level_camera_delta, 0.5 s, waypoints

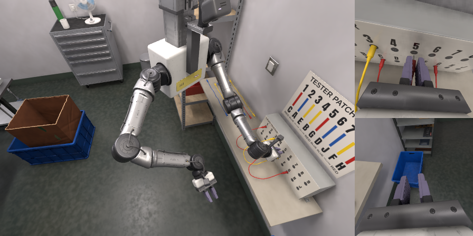R 136 832 209, 43 47 -77, -87 0 -49, 21. L 540 862 450, 86 47 18, 20 0 -98, 11. Base. Camera 1004, -2 77 64, 100 3 0

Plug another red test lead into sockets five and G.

R500500500 L522499506500499499489 B500500500
